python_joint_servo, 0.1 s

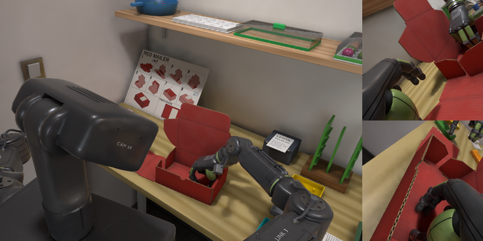R joints 82 29 -87 74 106 -58 -42, 547 -53 17, 0 -1 -100, 17 99 -1, 30, tips 15 24 124, 24 68 125, 6 70 125, -10 40 67, -21 39 59. L joints 67 49 -67 61 144 -57 -80, 607 235 71, 23 -51 -83, -35 75 -56, 78, tips 15 0 125, 24 -93 125, 6 -93 126, -10 -40 66, -21 -39 59. Torso joints 411. Base. Camera -199 -249 715, 81 31 -50, 39 -92 6
right.servo_j([1.430, 0.498, -1.517, 1.299, 1.855, -1.014, -0.727])
right.gripper.move(0.030)
right.move_thumb(0.015, 0.024, 0.124)
right.move_index(0.024, 0.068, 0.125)
right.move_middle(0.006, 0.070, 0.125)
right.move_ring(-0.010, 0.040, 0.067)
right.move_little(-0.021, 0.039, 0.059)
left.servo_j([1.175, 0.857, -1.170, 1.067, 2.510, -0.997, -1.397])
left.gripper.move(0.078)
left.move_thumb(0.015, 0.000, 0.125)
left.move_index(0.024, -0.093, 0.125)
left.move_middle(0.006, -0.093, 0.126)
left.move_ring(-0.010, -0.040, 0.066)
left.move_little(-0.021, -0.039, 0.059)
torso.move(0.411)
base.move(0.000, 0.000, 0.000)

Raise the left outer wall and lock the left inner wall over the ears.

right.servo_j([1.417, 0.491, -1.531, 1.287, 1.843, -1.010, -0.729])
right.gripper.move(0.035)
right.move_index(0.025, 0.078, 0.127)
right.move_middle(0.006, 0.071, 0.127)
right.move_ring(-0.009, 0.040, 0.067)
left.servo_j([1.158, 0.839, -1.164, 1.047, 2.508, -0.995, -1.415])
left.move_thumb(0.014, 0.000, 0.124)
left.move_little(-0.021, -0.039, 0.060)
